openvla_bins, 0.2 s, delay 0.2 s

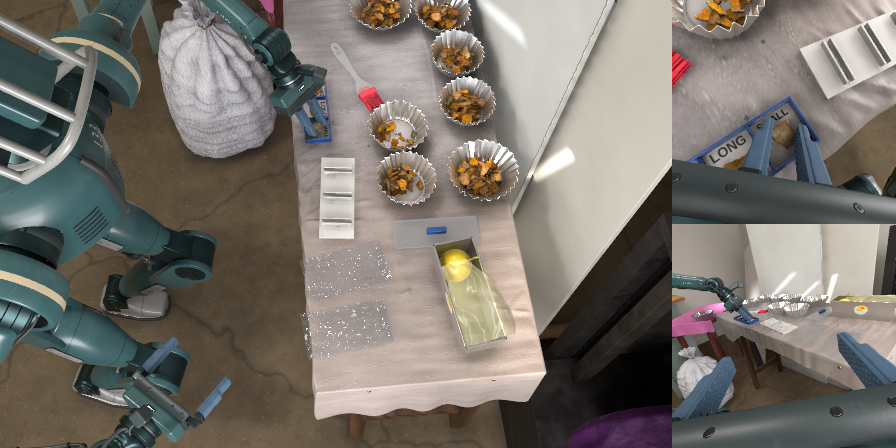R -236 239 1350, 60 -68 42, 80 51 -31, 110. L -43 -213 1713, 41 69 60, -64 69 -35, 23. Base. Camera 1471, 1 -44 -90

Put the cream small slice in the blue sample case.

128 128 128 128 128 128 255 127 128 128 127 128 128 88 128 128 128
